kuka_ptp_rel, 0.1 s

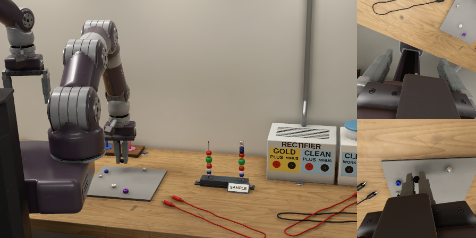R joints 5 56 15 77 0 31 -2, 526 -230 49, 1 0 -100, -7 -100 0, 13. L joints -34 5 19 103 0 54 34, 351 -3 316, 0 0 -100, 0 -100 0, 94. Torso joints 817. Base. Camera -1230 -461 823, 94 2 -34, 1 -100 -3

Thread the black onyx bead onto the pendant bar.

R: PTP_REL {A1 1.71, A2 -1.74, A3 0.08, A4 1.24, A5 0.00, A6 0.35, A7 0.81}
R: GRIP(10.3)
L: PTP_REL {A1 0.03, A2 0.07, A3 -0.02, A4 -0.07, A5 0.01, A6 0.04, A7 -0.04}
